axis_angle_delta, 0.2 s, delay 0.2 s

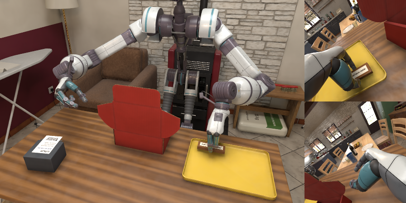R 864 -289 205, 19 89 -42, 98 -21 0, 19, tips 21 30 154, 23 86 155, 9 54 93. L 780 310 35, -1 0 -100, -100 1 1, 20, tips 21 -28 153, 23 -83 155, 9 -55 87. Base. Camera 1627 307 699, -84 -27 -48, -30 95 -1

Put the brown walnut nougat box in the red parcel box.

right position: 0.0 0.0 0.0; gripper: 2.0; thumb: 0.0 0.0 0.0; index: 0.0 0.1 0.0; middle: 0.0 0.0 0.0
left position: 0.2 -4.0 6.2; rotation: 0.09 0.99 -0.05 0.1; gripper: 0.5; thumb: 0.1 -1.5 -0.3; index: 0.2 1.4 -0.3; middle: 0.0 0.0 -0.6
base: 0.0 0.0 0.0
